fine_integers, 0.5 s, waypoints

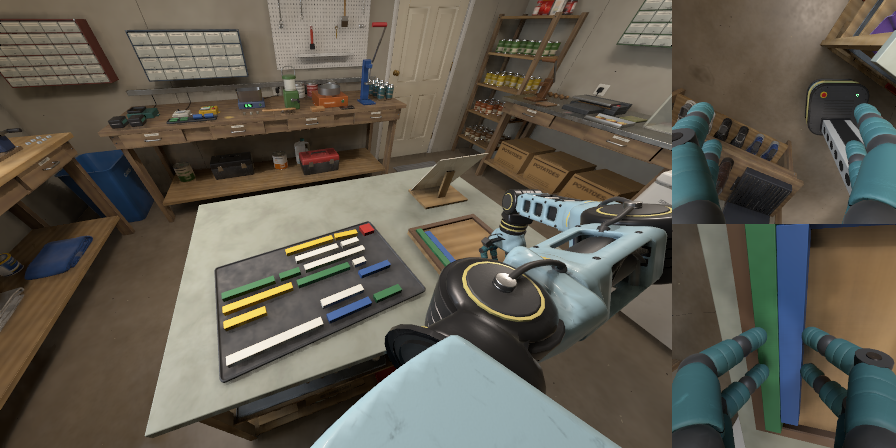R 29 -715 51, -19 11 -97, 85 -48 -22, 28, tips 19 -22 131, 19 22 131, -19 23 131, -19 -22 131. L 393 410 304, 0 0 -100, 0 -100 0, 112, tips 19 66 131, 19 -66 131, -19 -66 131, -19 66 131. Base. Head -47 42. Camera 108 -62 614, 50 -55 -67, -73 -68 0
2932,-71532,5099,-25448,-14744,1678,2776,1857,-2150,13065,1857,2246,13077,-1857,2277,13138,-1857,-2165,13099,39280,41012,30365,31416,2,-24,11170,1857,6610,13104,1857,-6610,13103,-1857,-6609,13104,-1857,6613,13101,0,0,0,-8247,7325

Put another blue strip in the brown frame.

5754,-69321,7810,-25512,-14926,1516,2733,1857,-2126,13061,1857,2209,13158,-1857,2177,13038,-1857,-2173,13094,39271,41030,30363,31422,3,-19,11170,1858,6610,13104,1857,-6610,13103,-1857,-6608,13104,-1857,6614,13101,1,7,-3,-8239,7327
